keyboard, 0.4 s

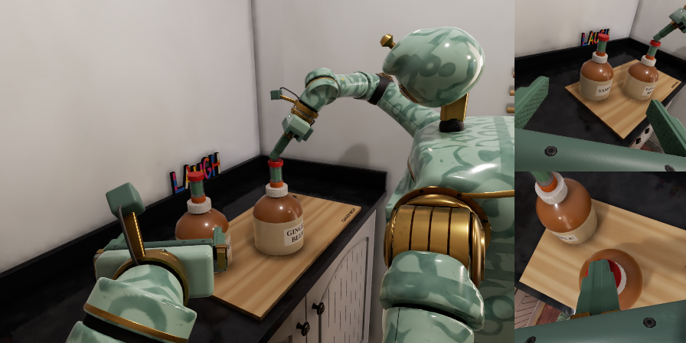R 30 257 870, -59 81 2, 1 -1 100, 0. L -127 225 398, -12 19 97, 99 6 11, 110. Base. Camera 1450, -2 33 95, 100 6 0

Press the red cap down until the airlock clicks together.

R> r5 s1
